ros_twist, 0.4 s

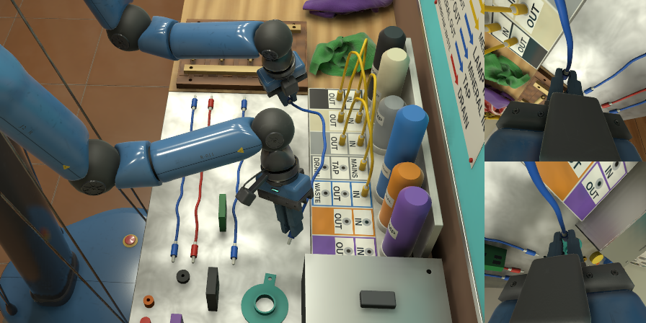R 569 -189 96, 20 -29 -94, 79 -51 33, 12. L 555 156 95, 16 23 -96, -86 -45 -25, 12. Base. Camera 528 -812 1111, -5 61 -79, 100 6 -2

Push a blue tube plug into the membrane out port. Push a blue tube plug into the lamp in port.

right_twist: {linear: {x: 0.081, y: -0.002, z: 0.028}, angular: {x: 0.56, y: -0.58, z: -0.61}}
right_gripper: {position: 0.000}
left_twist: {linear: {x: 0.056, y: -0.176, z: 0.028}, angular: {x: -0.63, y: -0.48, z: 0.48}}
left_gripper: {position: 0.000}
cmd_vel: {linear: {x: 0.000, y: 0.000}, angular: {z: 0.000}}
